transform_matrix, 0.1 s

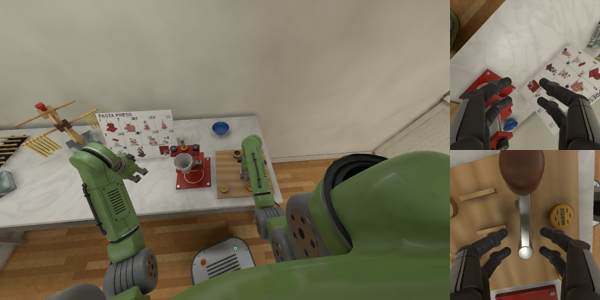R 442 -272 61, 0 0 -100, -89 46 0, 53, tips 18 -36 146, 18 33 146, -18 33 146, -18 -33 147. L 522 225 270, 45 2 -89, 75 53 39, 45, tips 19 31 147, 18 -30 147, -18 -31 147, -18 30 147. Base. Camera 102 -25 823, 56 -20 -81, -34 -94 0
right matrix: -0.464 -0.886 0.002 0.442 -0.886 0.464 0.000 -0.272 -0.001 -0.001 -1.000 0.061; gripper: 0.053; thumb: 0.018 -0.036 0.146; index: 0.018 0.033 0.146; middle: -0.018 0.033 0.146; ring: -0.018 -0.033 0.147
left matrix: -0.484 0.752 0.447 0.522 0.847 0.532 0.022 0.225 -0.221 0.389 -0.894 0.270; gripper: 0.045; thumb: 0.019 0.031 0.147; index: 0.018 -0.030 0.147; middle: -0.018 -0.031 0.147; ring: -0.018 0.030 0.147
base: 0.000 0.000 0.000

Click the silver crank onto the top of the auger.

right matrix: -0.465 -0.885 0.004 0.443 -0.885 0.465 0.000 -0.272 -0.002 -0.004 -1.000 0.061; gripper: 0.046; thumb: 0.018 -0.031 0.146; index: 0.018 0.031 0.146; middle: -0.018 0.031 0.146; ring: -0.018 -0.030 0.147
left gripper: 0.046; thumb: 0.018 0.031 0.147; index: 0.018 -0.031 0.146
